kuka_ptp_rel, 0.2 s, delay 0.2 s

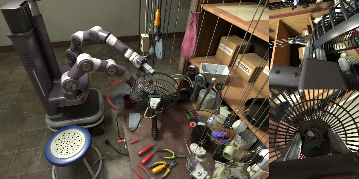R joints -8 45 56 45 72 -94 74, 574 -331 165, 34 -91 24, -36 10 93, 66. L joints -34 31 26 63 -58 -34 -60, 567 -276 328, 46 -88 -15, 21 27 -94, 11. Torso joints 188. Camera 281 -1108 915, 16 75 -64, 98 -20 0

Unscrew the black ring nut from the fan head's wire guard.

R: GRIP(34.8)
L: GRIP(8.7)
